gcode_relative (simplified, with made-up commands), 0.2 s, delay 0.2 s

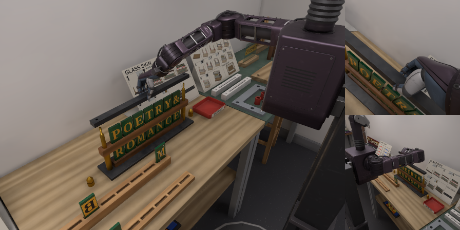R 556 89 255, 0 20 -98, 100 6 2, 23, tips 15 19 104, 18 56 106, 4 54 105, -10 52 102, -23 51 91. Base. Camera -36 652 729, 51 -64 -58, -78 -62 -1

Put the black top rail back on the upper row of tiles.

G91 G1 X-0.7 Y-0.3 Z-3.2 A0.2 B-0.2 C0.1 S8.0
